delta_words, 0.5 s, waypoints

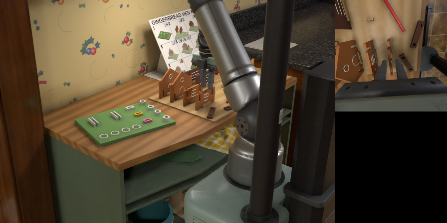R 146 651 1621, 0 100 0, 75 0 -66, 22. Base. Camera 748, 0 43 90, 100 1 0

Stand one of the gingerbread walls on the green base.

R left 4 down 34
